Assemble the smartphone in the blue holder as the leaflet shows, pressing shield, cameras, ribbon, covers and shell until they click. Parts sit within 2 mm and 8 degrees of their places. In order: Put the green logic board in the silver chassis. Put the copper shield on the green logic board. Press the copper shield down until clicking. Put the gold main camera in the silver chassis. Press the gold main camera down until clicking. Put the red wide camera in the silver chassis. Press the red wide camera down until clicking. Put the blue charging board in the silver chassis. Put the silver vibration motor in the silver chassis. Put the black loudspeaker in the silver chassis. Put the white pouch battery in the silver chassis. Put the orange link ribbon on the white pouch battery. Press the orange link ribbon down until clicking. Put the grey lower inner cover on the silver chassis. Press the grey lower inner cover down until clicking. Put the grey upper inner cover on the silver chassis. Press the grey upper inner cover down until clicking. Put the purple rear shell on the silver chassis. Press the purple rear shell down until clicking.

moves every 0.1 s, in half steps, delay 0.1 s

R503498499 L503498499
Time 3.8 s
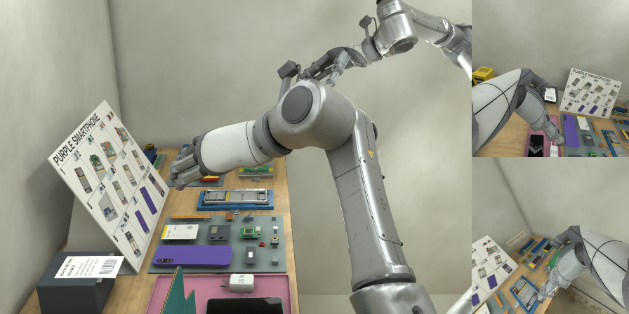C521 R548588607427564477471501596104t509490633i525612635m507613635r489613631e658577646 L489583463485562577597495523103t509510633i525388635m507387635r489387631e551615373

R504494500 L503494499
R504484500e498486499 L503484499e499486502
R504470501e497472501 L503470499e499472502
R503454499e497458501 L503456499e499458502
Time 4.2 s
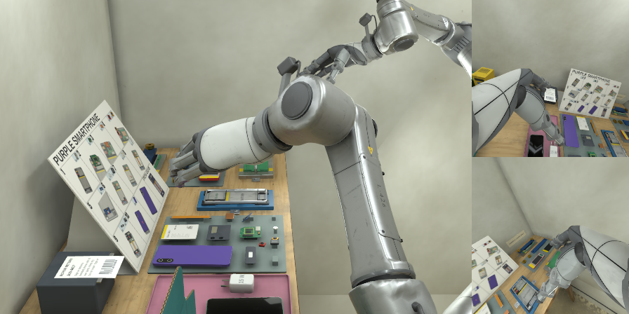C521 R548586607427564477471501596104t509490633i525612635m507613635r489613631e658576646 L489581463485562577597495523103t509510633i525388635m507387635r489387631e550614373

R503446499e496454500 L503446499e495450502
R503446499e496454499 L501446498e495450502
R504456501e497462501 L503456499e497460503
R504458501e497462501 L503456499e499460502
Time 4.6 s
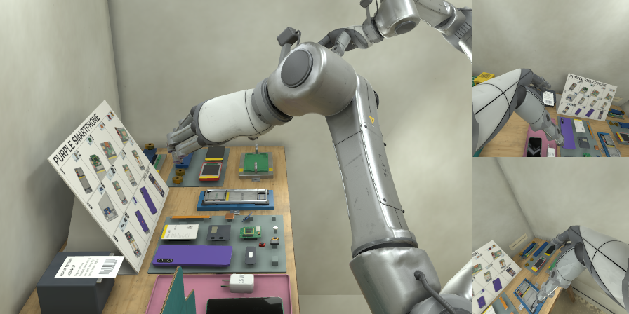C521 R548575607427564477471501596104t509490633i525612635m507613635r489613631e657566646 L489571463485562577597495523103t509510633i525388635m507387635r489387631e550604373

R502454501e497458501 L503452499e499456502
R503454499e497456501 L503454499e499456502
R503456499e497458501 L503456499e499458502
R504456500e497458501 L503456499e499458502
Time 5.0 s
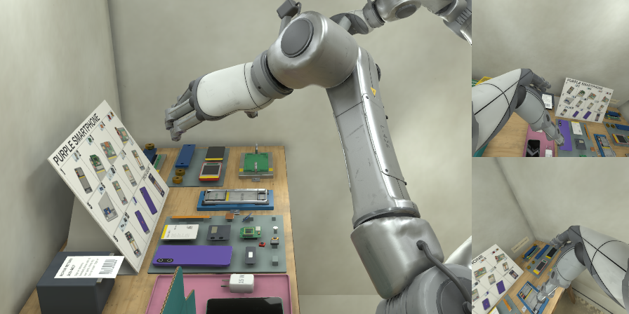C521 R548565607427564477471501596104t509490633i525612635m507613635r489613631e657555646 L489561463485562577597495523103t509510633i525388635m507387635r489387631e550592373

R504454500e497456501 L503454499e499456502
R504458500e497458501 L503458499e500458500
R503468499e499464502 L503468499e502468501
R503484499 L503484499e502484501
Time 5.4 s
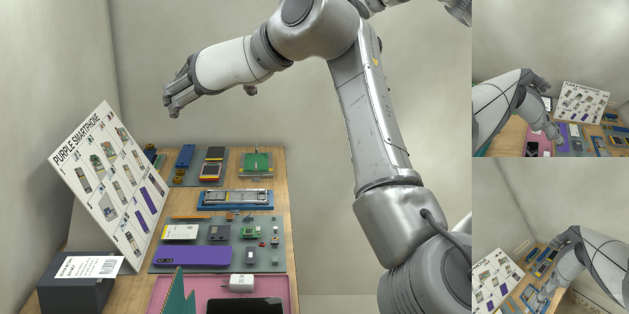C521 R548557607427564477471501596104t509490633i525612635m507613635r489613631e657548646 L489553463485562577597495523103t509510633i525388635m507387635r489387631e550585373

hold
hold
hold
hold
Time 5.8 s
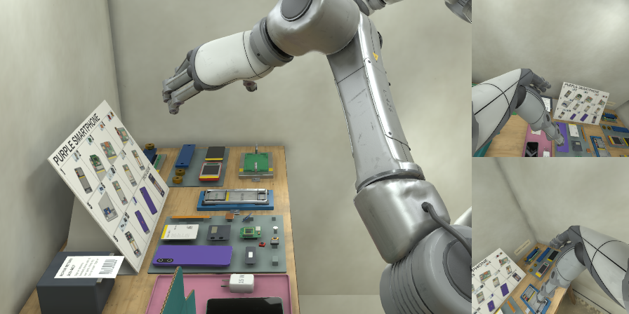C521 R548557607427564477471501596104t509490633i525612635m507613635r489613631e658545646 L489552463485562577597495523103t509510633i525388635m507387635r489387631e551583373

hold
B502498508
B507495524
B514492542
B518490555
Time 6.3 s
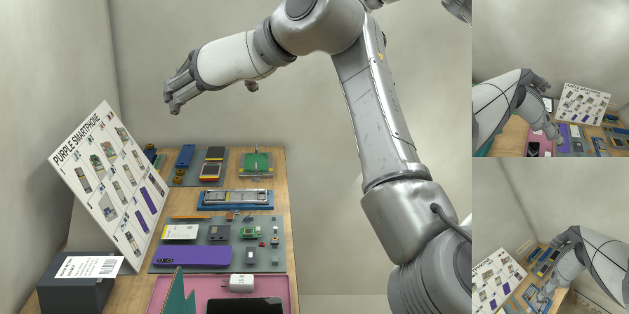C521 R544556605428564475468501595104t509490633i525612635m507613635r489613631e652545648 L490552459483562576597495525103t509510633i525388635m507387635r489387631e553583371

B520488561
B519489558
B515491548
B509494531
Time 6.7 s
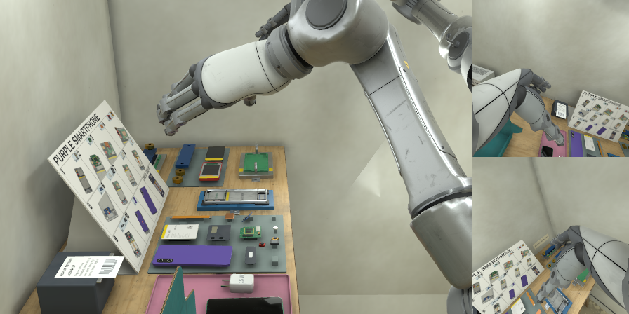C521 R519557592433565463453501588104t509490633i525612635m507613635r489613631e619545651 L489552439471562573591495541103t509510633i525388635m507387635r489387631e567583362

B504497513
L506496500
hold
hold
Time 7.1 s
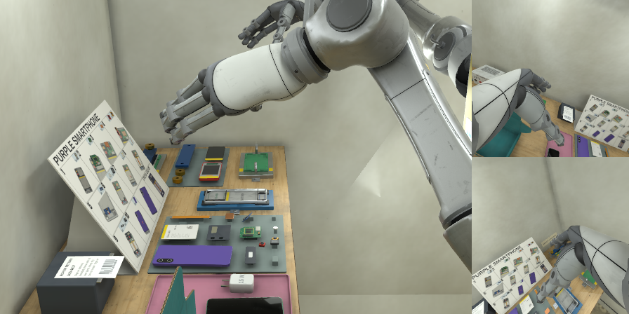C521 R512556586435564460448501585104t509490633i525612635m507613635r489613631e609545651 L491552432467562571589495546103t509510633i525388635m507387635r489387631e573583360

hold
R498504493505496498500
R495512485510492495500
R489528479517486494500
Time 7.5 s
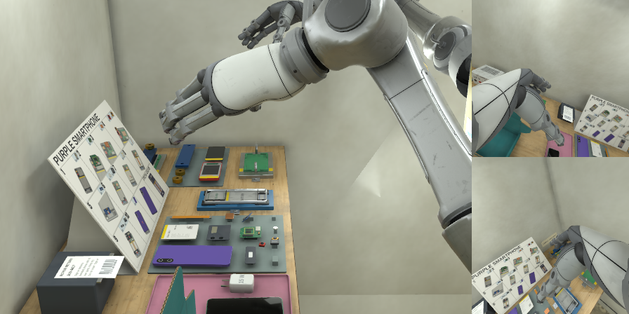C521 R512557586436565460447500585104t509490633i525612635m507613635r489613631e608545651 L491552432467562571589495546103t509510633i525388635m507387635r489387631e572583360

R484544475523480489500
R483556472528476489500
R483562472529476490500
R485566471531476492500
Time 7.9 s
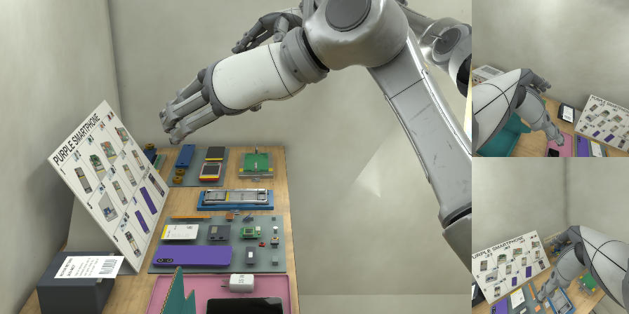C521 R509566581446576463436492577104t509490633i525612635m507613635r489613631e599550650 L491552432467562571589495546103t509510633i525388635m507387635r489387631e572583360

R487568472532476495500
R489568472531476497500
R489568472531476497500
R487568472532476499500
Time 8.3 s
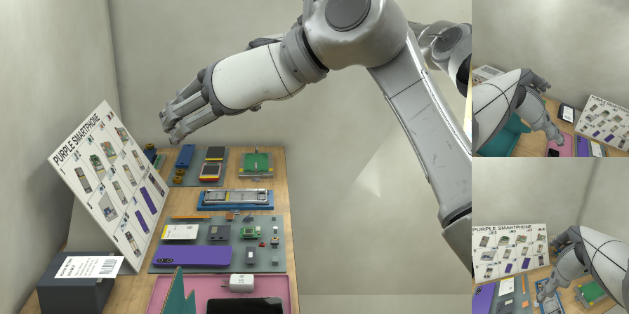C521 R505581575455585473423479561104t509490633i525612635m507613635r489613631e590558648 L491552432467562571589495546103t509510633i525388635m507387635r489387631e572583360

R486568474531474503500
R488568474530474505500
R489570472530476505500
R489566472531476507500
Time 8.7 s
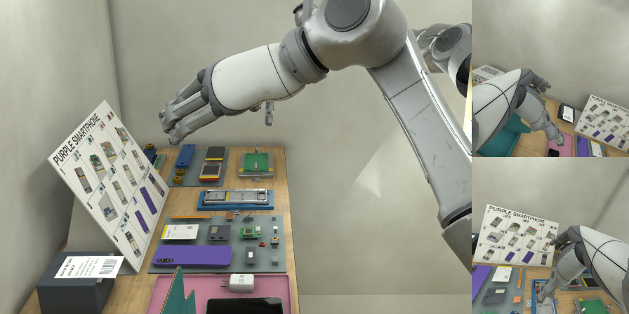C521 R502596570459590486414467539104t509490633i525612635m507613635r489613631e584566646 L491552432467562571589495546103t509510633i525388635m507387635r489387631e573583360

R489564472531476509500
R491552478528478510500
R494540481524480509500
R499524487517486506500
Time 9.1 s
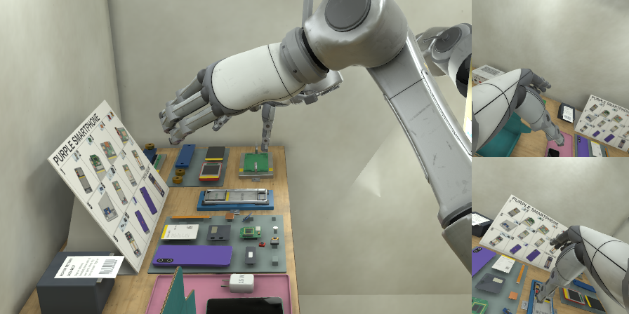C521 R499610565455589499412456516104t509490633i525612635m507613635r489613631e579574643 L491552432467562571589495546103t509510633i525388635m507387635r489387631e573583360

R499514491509492505500
R500504496503496503500
hold
R502498501
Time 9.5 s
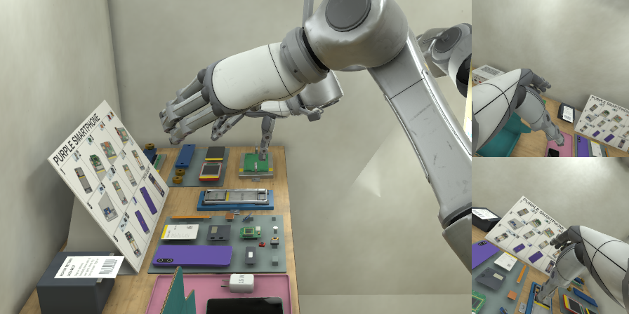C521 R498614563452588503413452505104t509490633i525612635m507613635r489613631e578577643 L491552432467562571589495546103t509510633i525388635m507387635r489387631e573583360

hold
hold
hold
R504496501
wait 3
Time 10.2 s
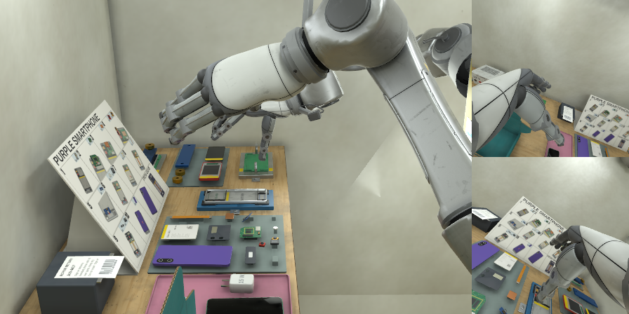C521 R498613564452587503413452505104t509490633i525612635m507613635r489613631e578577643 L491552432467562571589495546103t509510633i525388635m507387635r489387631e573583360

Rm500499500
Ri497500500m499484499r500491501
Ri494500500m498457486r499460495
Ri493500500m500442462r500435467
Ri495500499m501456450r500446446
Rm502481463r502476453
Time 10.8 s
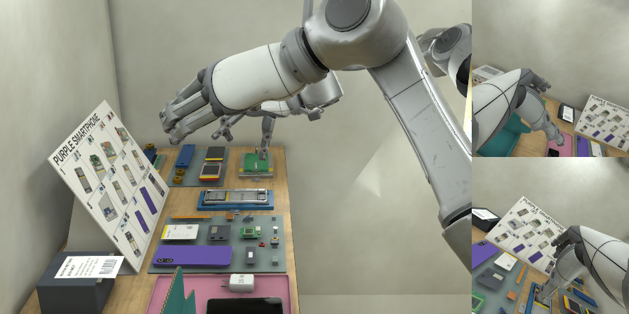C521 R498613564452587503413452505083t509490633i519612635m505566618r487567622e578577643 L491552432467562571589495546103t509510633i525388635m507387635r489387631e573583360

Rr501496477
Rm500499495r501499493
Rr500500495
R504496495501500498500t501505501i499500500m500500499
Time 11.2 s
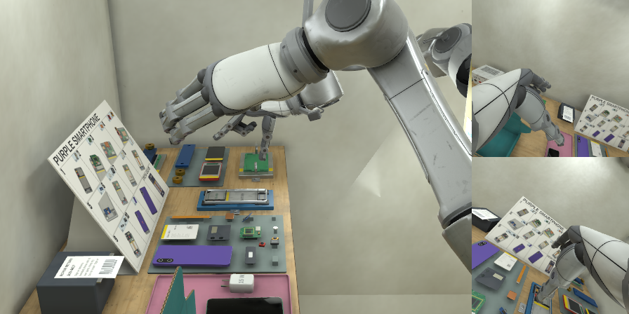C521 R498613564452587503413452505071t509490633i517608636m506547581r489543575e578577643 L491552432467562571589495546103t509510633i525388635m507387635r489387631e573583360

R505492487500500496500t501509501i499496500
R509496471497500490500t502511501i500493500
R510508455495498485500t502510500i500491499
R514526445494498483500t502509498i500491498
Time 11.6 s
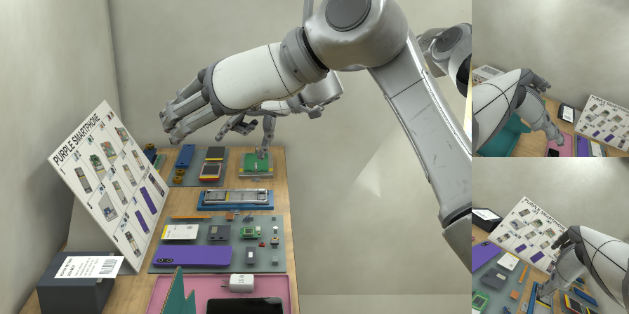C521 R500613559456590502410456506057t510501634i516601636m506547580r489543572e573578640 L491552432467562571589495546103t509510633i525388635m507387635r489387631e573583360

R514544445494498481500t502509495i500491495
R511556453495498479500t502509492i500490492
R508564462495498479500t501505495i500495495
R506572472493498478500t501505495i500496495
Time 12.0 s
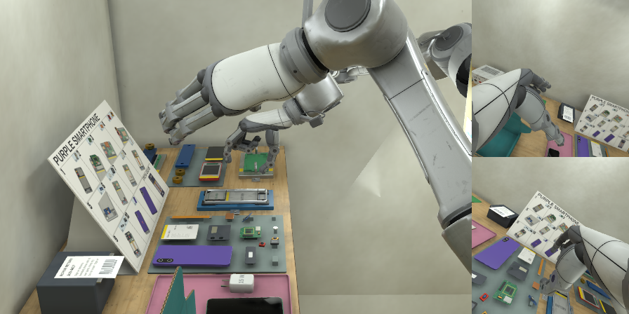C521 R502621549467594498406468506040t513512629i516589630m506547580r489543572e567585634 L491552431467562571589495546103t509510633i525388635m507387635r489387631e572583360

R506576479492498480500t500505500i500496500
R504576484492498480500t501516498i502485498m500500497r500501497
R503574491494498481500t500500499i500499498m501500500r501500500e506538489
R501566496494498481500t499502500i500497499m501500500r501500500e507532492
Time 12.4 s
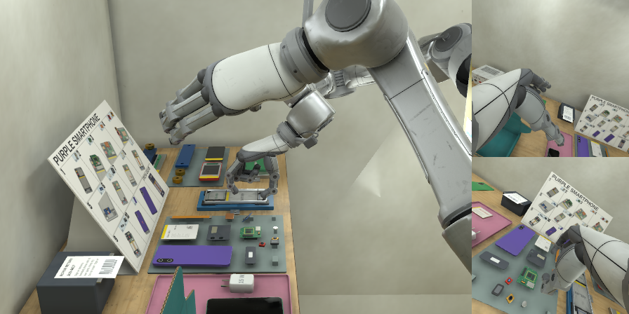C521 R503638544482598493402483506027t514521626i517580627m506547579r489544571e565593630 L491552432467562571589495546103t509510633i525388635m507387635r489387631e573583360

R500554500494498483500t499496498i499504497m500500502r500500501e505522493
R499536502495498485500t500497498i500504499e501512496
R500522500497498490500
R502510501i500503501
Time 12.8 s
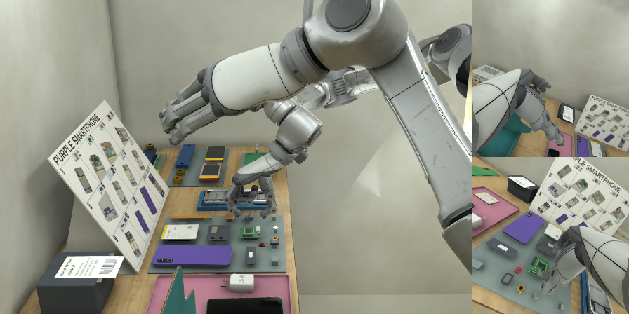C521 R503650543495599489400496505028t514520624i517581624m507547580r489544571e566598629 L491552432467562571589495546103t509510633i525388635m507387635r489387631e573583360

R502502501498500499500
hold
hold
hold
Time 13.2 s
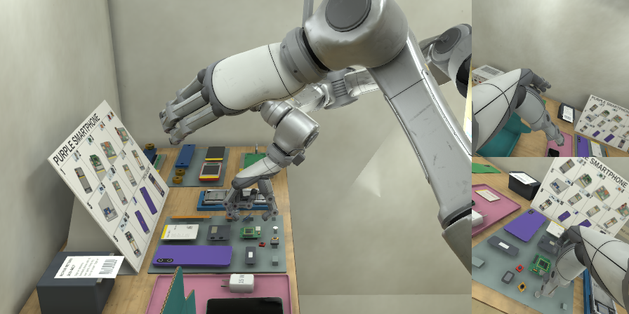C521 R503651543497599488400498504032t514518623i517584625m507547581r489544571e567598629 L491552432467562571589495546103t509510633i525388635m507387635r489387631e573583360

hold
R502508494
R502516488
R502524488
R501526492
R501520496
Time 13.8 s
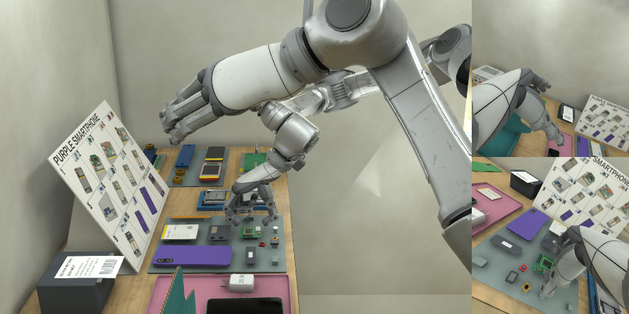C521 R503655541497599488400498504032t514518623i517584625m507547581r489544571e566601627 L491552431467562571589495546103t509510633i525388635m507387635r489387631e572583360

R503512499
hold
hold
Rt501502499i500498499
